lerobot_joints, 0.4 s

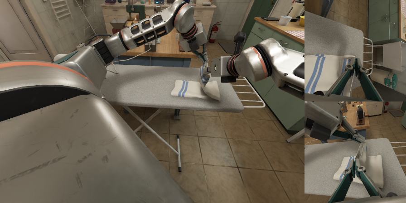R joints 100 -8 -91 72 -128 48 26, 632 296 1030, 46 68 -58, 83 -56 0, 2. L joints 79 57 -56 96 -133 85 50, 723 368 1026, 62 -21 -76, 44 -70 56, 3. Torso joints 239. Camera 124 63 1328, 46 55 -69, 77 -64 0
{"right_j1.pos": 100.2, "right_j2.pos": -8.0, "right_j3.pos": -91.4, "right_j4.pos": 72.3, "right_j5.pos": -127.9, "right_j6.pos": 48.2, "right_j7.pos": 25.7, "right_grip.pos": 1, "left_j1.pos": 79.0, "left_j2.pos": 57.1, "left_j3.pos": -55.7, "left_j4.pos": 96.1, "left_j5.pos": -132.6, "left_j6.pos": 84.8, "left_j7.pos": 49.9, "left_grip.pos": 2, "t1.pos": 239.0}

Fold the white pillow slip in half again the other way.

{"right_j1.pos": 104.8, "right_j2.pos": -1.6, "right_j3.pos": -89.1, "right_j4.pos": 71.8, "right_j5.pos": -120.8, "right_j6.pos": 52.3, "right_j7.pos": 18.7, "right_grip.pos": 2, "left_j1.pos": 91.2, "left_j2.pos": 43.1, "left_j3.pos": -62.1, "left_j4.pos": 83.3, "left_j5.pos": -137.3, "left_j6.pos": 91.6, "left_j7.pos": 48.4, "left_grip.pos": 3, "t1.pos": 239.4}
